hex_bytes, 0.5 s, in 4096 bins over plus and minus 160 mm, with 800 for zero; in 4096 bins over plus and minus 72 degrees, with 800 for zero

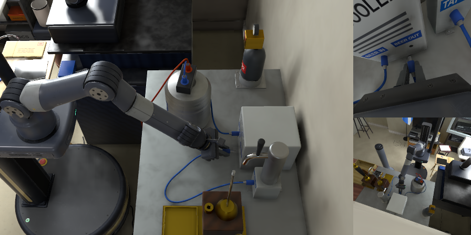R 130 1269 682, 65 76 9, -3 14 -99, 16. Base. Camera 2097, -4 83 55, 100 4 0

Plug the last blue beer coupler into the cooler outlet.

89484E807800800800FF0800800800
